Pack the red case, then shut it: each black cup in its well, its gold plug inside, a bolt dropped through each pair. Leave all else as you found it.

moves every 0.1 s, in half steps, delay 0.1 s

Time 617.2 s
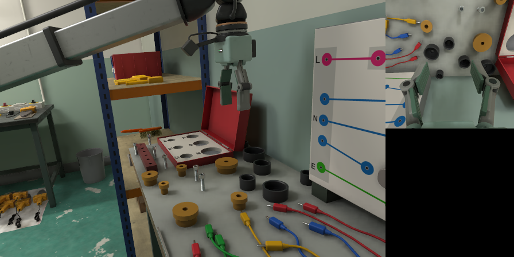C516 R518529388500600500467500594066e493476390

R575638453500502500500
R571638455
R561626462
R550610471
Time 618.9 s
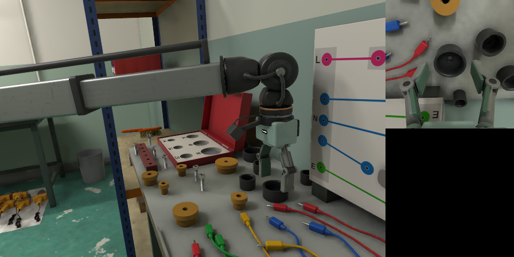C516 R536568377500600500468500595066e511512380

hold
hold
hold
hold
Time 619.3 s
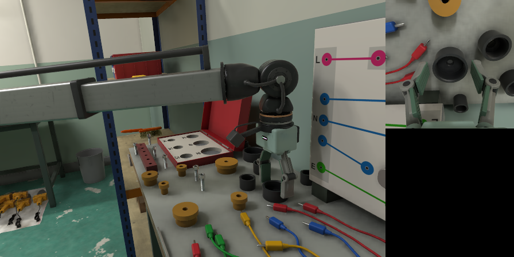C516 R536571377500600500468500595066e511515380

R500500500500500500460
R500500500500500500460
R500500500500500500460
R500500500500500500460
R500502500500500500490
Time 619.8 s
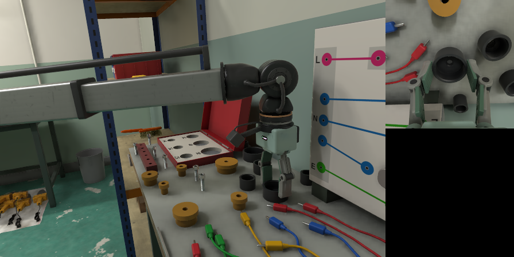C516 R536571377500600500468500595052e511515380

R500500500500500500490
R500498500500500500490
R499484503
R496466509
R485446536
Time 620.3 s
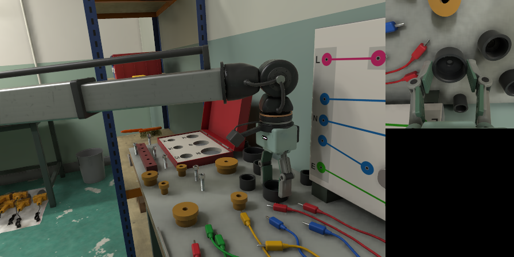C516 R536570377500600500468500595052e511515380

R470436569
R457438600
R447448623
R443462635
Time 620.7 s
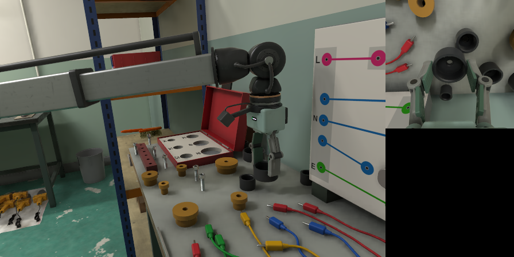C516 R532563385500600500468500595052e508507387

R440470642
R438478643
R439484644
R439490644
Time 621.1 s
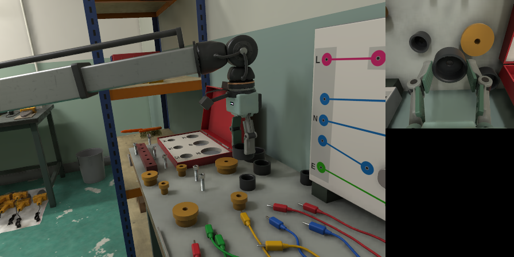C516 R523557408500600500467500595052e499503405

R439494644
R437498644
R437500644
R437504644
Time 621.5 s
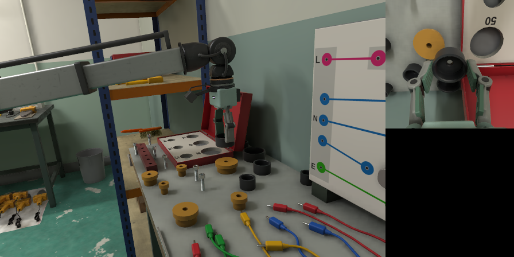C516 R515556427500600500468500595052e490502425

R438510643
R440518642
R443524635
R451530614
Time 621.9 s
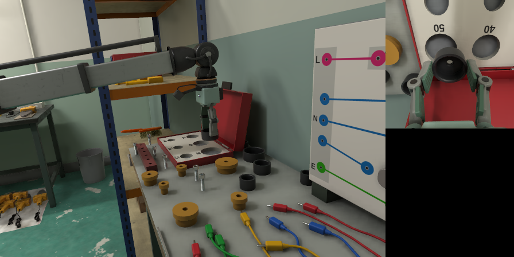C516 R504558451500600500468500595052e481503444

R463532587
R476530555
R487524532
hold
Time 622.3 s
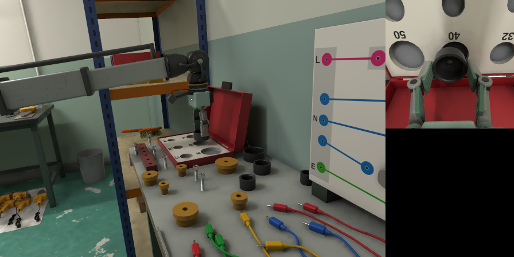C516 R498562464500600500468500595052e475507457

hold
hold
hold
R500508500
R500516500
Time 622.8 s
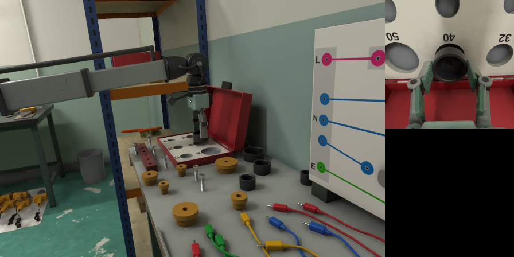C516 R498564466500600500468500595052e474509459

R500524500
R500528500
R500526500
R500522500
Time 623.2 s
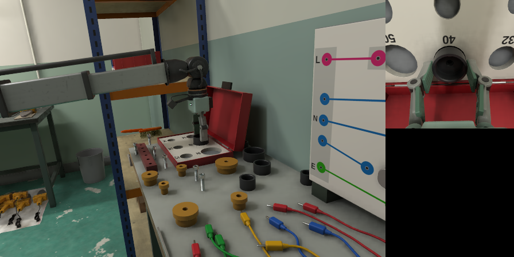C516 R498567466500600500468500595052e474511459

hold
hold
hold
hold
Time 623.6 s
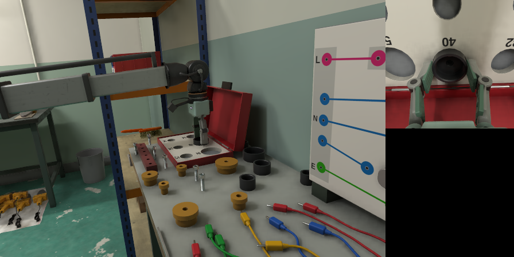C516 R498569466500600500468500595052e474514459

R500500500500500500510
R500500500500500500508
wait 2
R500498500
R499486498
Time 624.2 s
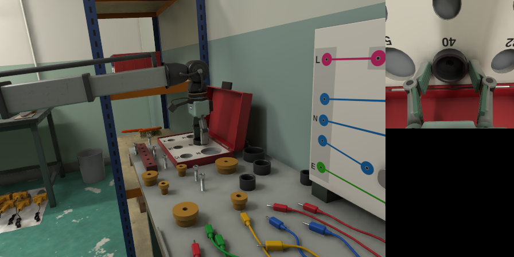C516 R498569466500600500468500595060e474514459

R501472494
R514464477
R530462453
R549468420
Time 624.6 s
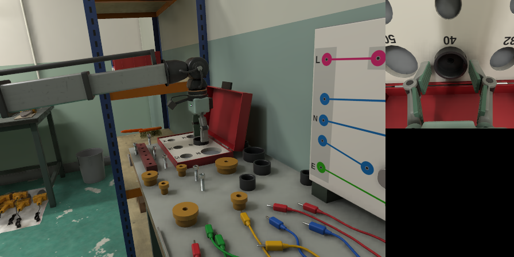C516 R498567465500600500468500595060e474511458

R559474395
R562482374
R560488363
R556494356
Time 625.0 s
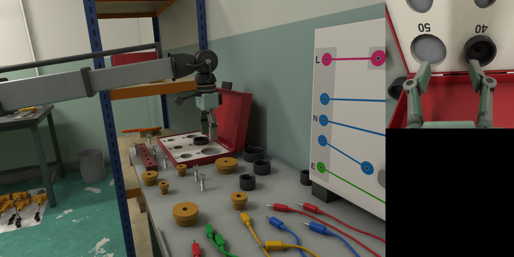C516 R506562451500600500468500595060e482507446

R556498356
R564502361
R575506368
R592510383
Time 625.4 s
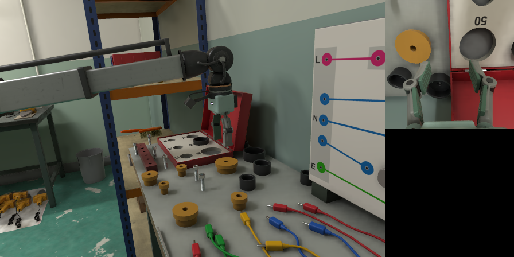C516 R515561430500600500468499595060e490506427

R604512402
R597514425
R582514446
R556512465
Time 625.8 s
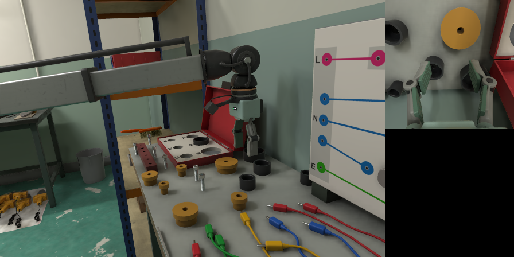C516 R527562415500600500467499595060e504508413

R536510478
hold
hold
hold
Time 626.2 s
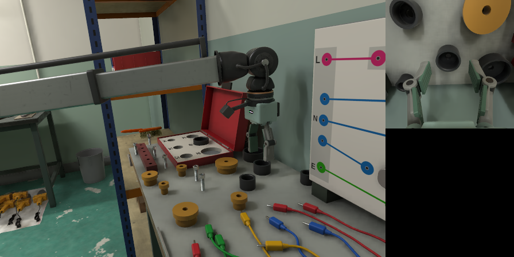C516 R536564409500600500467500595060e511509409

hold
R502510499
R502518499
R502530499
R500534500
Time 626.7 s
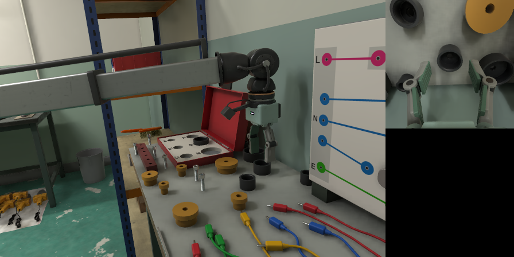C516 R537565409500600500467500595060e512510409

R500530500
R500522500
R500512500
hold
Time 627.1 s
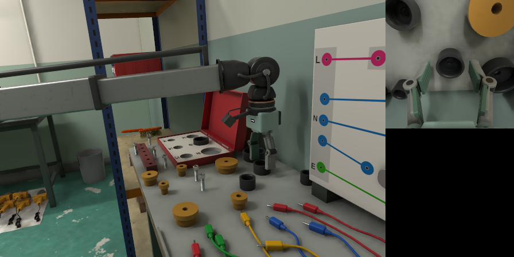C516 R537570409500600500468500595060e512514409

hold
hold
R500502500500500500460
R500500500500500500460
R500500500500500500460
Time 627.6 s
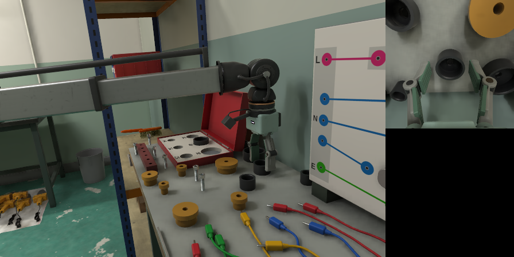C516 R537571409500600500468500595060e512515409

R500500500
R500500500500500500460
R500500500500500500490
R500498500500500500490
R498484501500500500490
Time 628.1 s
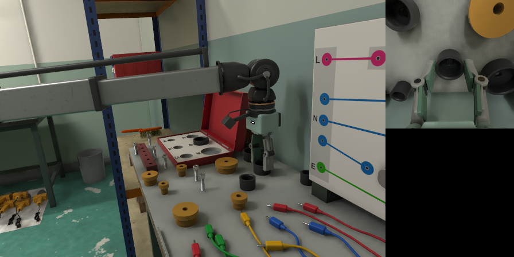C516 R537571409500600500467500595044e512515409

R492466505
R466448521
R438438541
R410440564
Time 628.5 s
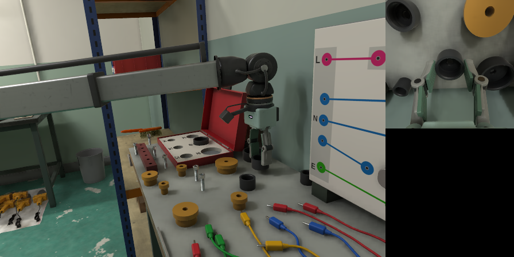C516 R536567410500600500468500595044e511512409

R395448580
R389460593
R390468602
R395478611
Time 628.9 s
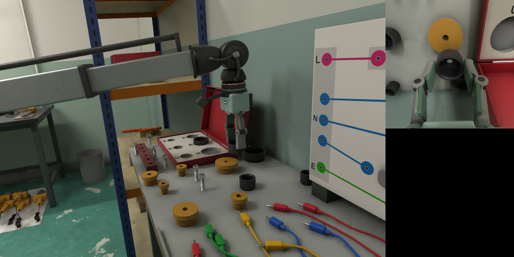C516 R519558422500600500467500595044e497504419

R402484618
R411490625
R418494632
R427498636
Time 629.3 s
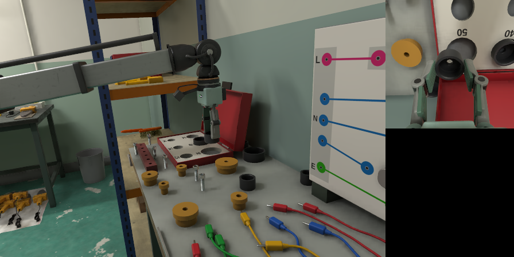C516 R505556440500600500468500595044e482502434

R436502642
R447506644
R456510648
R465518647
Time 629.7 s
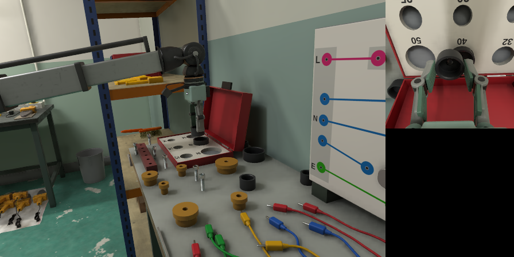C516 R495556461500600500467500595044e472502452

R473524642
R483530619
R490532594
R495528560
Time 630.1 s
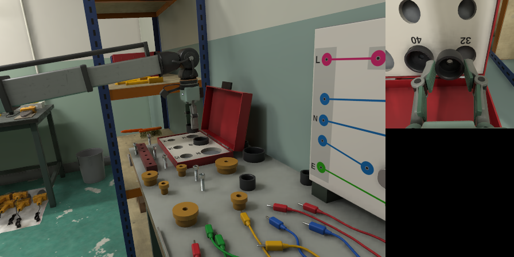C516 R491560481500600500467500595044e468505471

R498524534
hold
hold
hold
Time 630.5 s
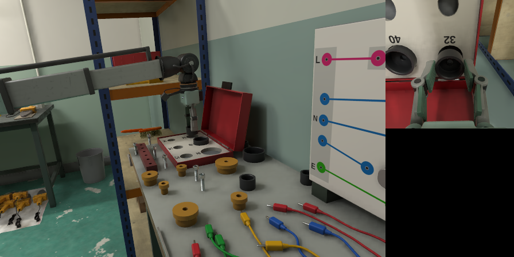C516 R491563487500600500467500595044e468508478

hold
R500506500
R498514501
R498524501
R498528501
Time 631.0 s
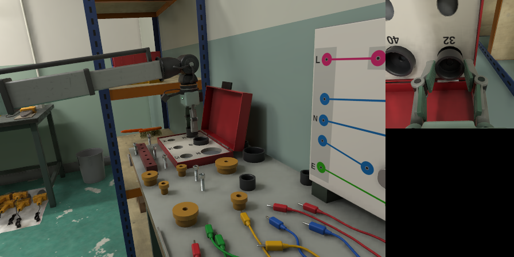C516 R490564487500600500467500595044e468509478

R500526500
R500522500
hold
hold
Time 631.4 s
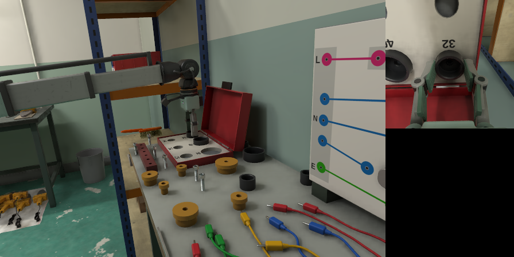C516 R490568487500600500467500595044e467512478

hold
hold
R500500500500500500510
R500500500500500500507
hold
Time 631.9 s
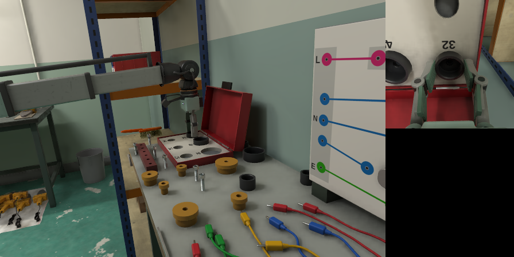C516 R490569487500600500467500595044e467513478

hold
R500498500
R500486500
R502474496
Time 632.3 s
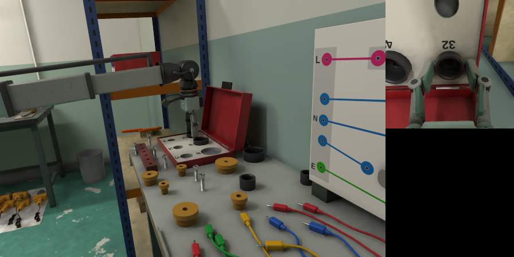C516 R490569487500600500467500595051e467513478

R508466476
R517468452
R528472416
R535478391
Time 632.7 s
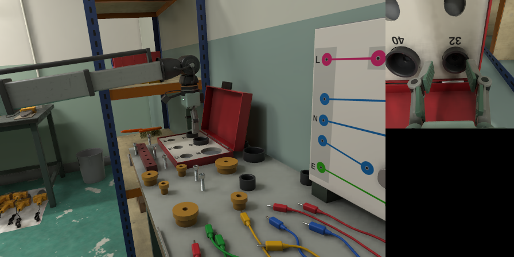C516 R492564484500600500468500595051e468510476

R542482372
R545486361
R547490357
R547494357
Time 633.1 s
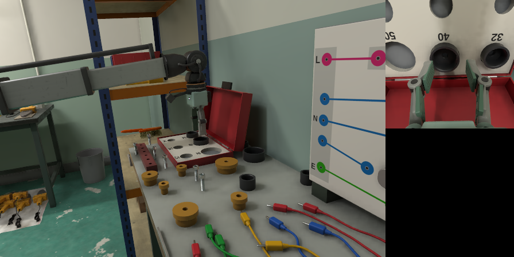C516 R498562465500600500467500595051e473507460

R549496356
R549498356
R548500354
R548500354
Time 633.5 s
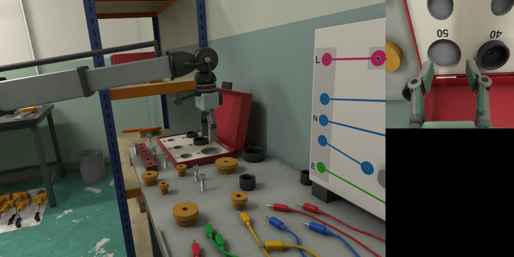C516 R505561443500600500468499595051e480506441

R546502355
R547504357499500498500
R547506357
R547508357
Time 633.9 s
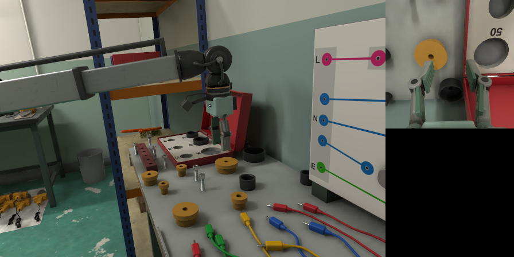C516 R512561422500600500467500595051e487506422

R547510357
R544510364
R540512383
R531512407
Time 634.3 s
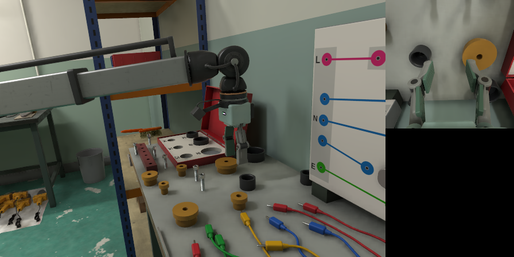C516 R519563401500600500467500595051e494507403

R521510435
R512508459
R507504477
hold
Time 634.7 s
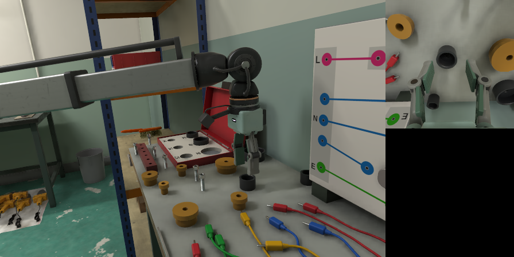C516 R523564390500600500467500595051e498509393

hold
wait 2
R500510500
R500520500
R500530500
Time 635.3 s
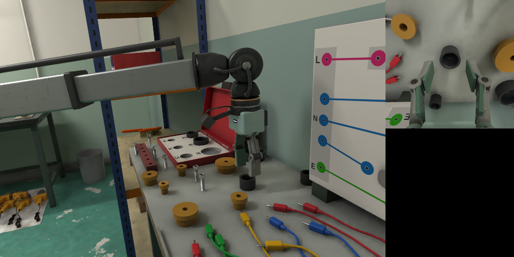C516 R523564390500600500467500595051e498509391

R500536500
R498532501
R498524501
hold
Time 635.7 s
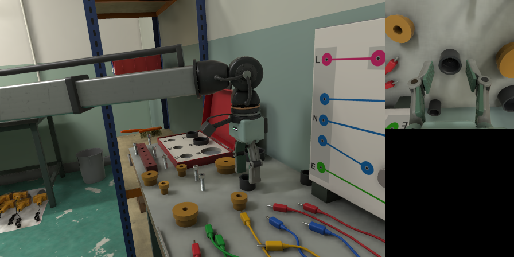C516 R523569390500600500467500595051e498513391

R500506500
hold
hold
hold
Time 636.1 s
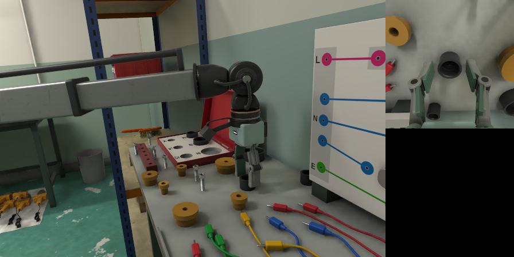C516 R523571390500600500467500595051e498515391

R500500500500500500460
R500500500500500500460
R500500500500500500460
R500500500500500500460
R500500500500500500490
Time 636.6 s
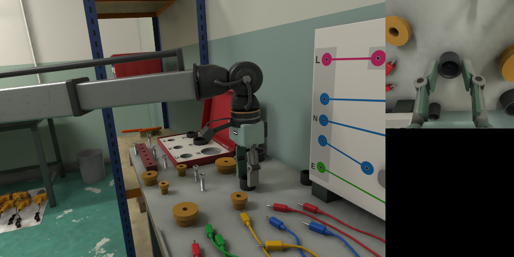C516 R523571390500600500467500595038e498515391

R500500500500500500490
R500498500500500500490
R499484503
R491470508
R469456526
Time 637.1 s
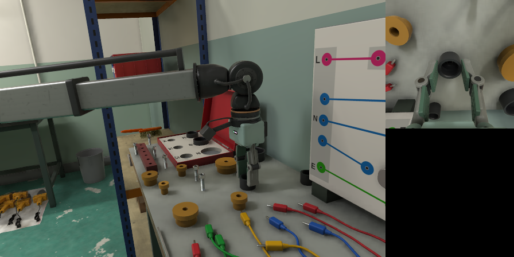C516 R523570390500600500467500595036e498515391

R443450548
R418454573
R404464591
R398476604
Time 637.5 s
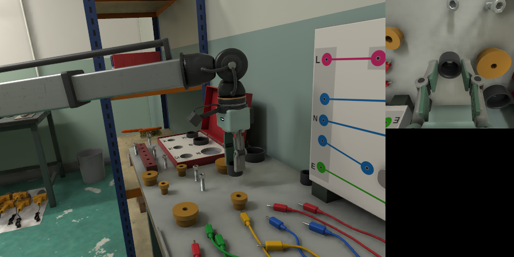C516 R517564395500600500467500595036e491509396

R399482613
R402490618
R408496621
R415502624
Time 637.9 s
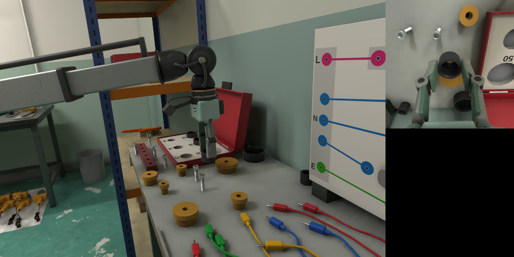C516 R500560414501600500467501595036e476506411

R425508621
R439512607
R454514585
R471514556
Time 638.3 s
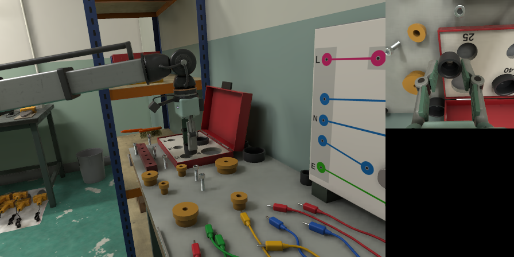C516 R490561429501600500468501595036e465507427

R482514532
R492510517
hold
hold
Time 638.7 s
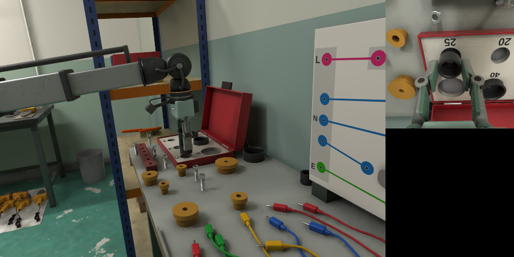C516 R486563437500600500467500595036e461509433

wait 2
R500506500
R499514498
R499522498
R499526498
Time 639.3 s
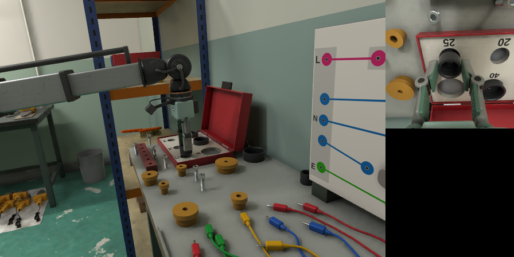C516 R486564437500600500467500595036e461509433

R500524500
R500520500
hold
R500508500
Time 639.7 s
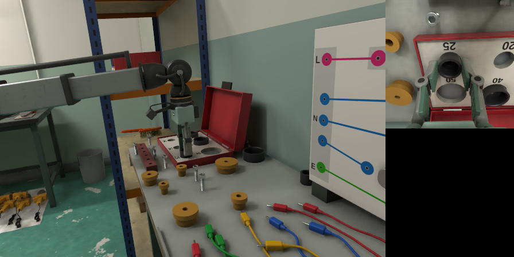C516 R486568437500600500467500595036e461512433

hold
hold
hold
hold
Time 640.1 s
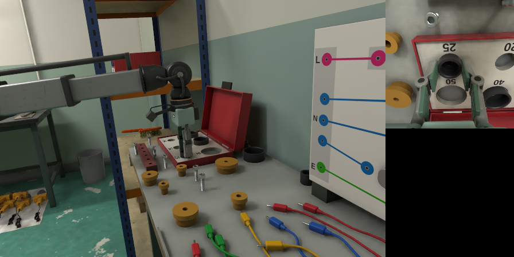C516 R486569437500600500467500595036e461513433

R500500500500500500538
hold
hold
hold
hold
